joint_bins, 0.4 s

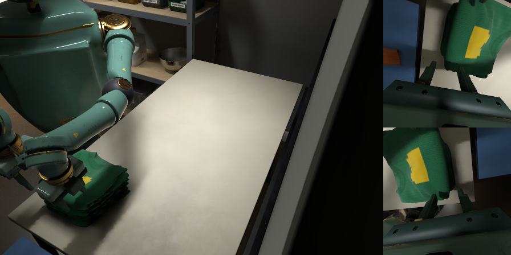R joints 107 31 -110 108 -105 75 9, 450 -84 147, 0 18 -98, 68 -72 -13, 50. L joints 82 -5 -61 45 114 -136 -42, 559 12 149, -17 2 -98, -66 74 13, 52. Torso joints 319. Base. Camera 1088 148 763, -72 27 -63, 35 94 1

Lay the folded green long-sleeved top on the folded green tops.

145 124 133 137 129 143 135 147 134 147 127 165 155 116 154 147 128 128 128 128
